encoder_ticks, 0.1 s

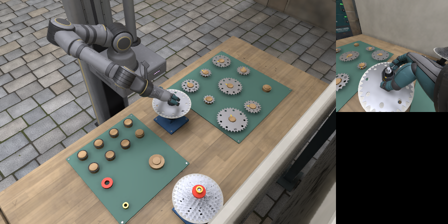R joints -77 -63 -89 121 -23 39 -5, 428 -43 145, -9 62 -78, 99 15 0, 49, tips 13 9 104, 18 70 105, 3 70 105. Torso joints 504. Base. Camera 915 -550 892, -45 46 -77, 70 71 1
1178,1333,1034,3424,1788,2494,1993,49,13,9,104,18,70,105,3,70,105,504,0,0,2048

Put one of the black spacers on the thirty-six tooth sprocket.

1178,1333,1034,3424,1788,2494,1993,41,13,14,104,18,66,105,3,65,105,504,0,0,2048
